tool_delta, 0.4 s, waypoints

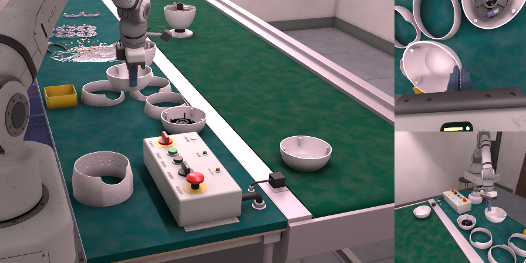R -168 571 1512, -6 97 23, 24 24 -94, 2. Camera 1468, 1 43 90, 100 -1 0

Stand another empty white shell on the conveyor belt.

R586548470500504518498
